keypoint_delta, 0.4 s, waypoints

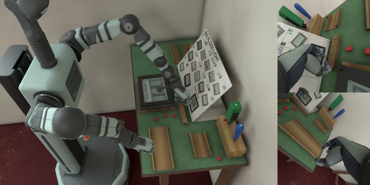R -47 978 480, 0 100 1, 100 0 2, 23, tips 12 14 104, 13 64 105, 5 37 62, -9 34 55. L 147 1047 776, 0 100 0, -81 0 58, 8, tips 14 -25 90, 15 -54 92, 5 -37 62, -8 -34 56. Base. Camera 1869, -6 77 64, 100 8 0

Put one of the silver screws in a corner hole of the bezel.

R500500500496500500505500500t501500500i500500500m500500500r500500500 L500501502497499502504499497t500501500i500499500m500500500r500500500 B500500500
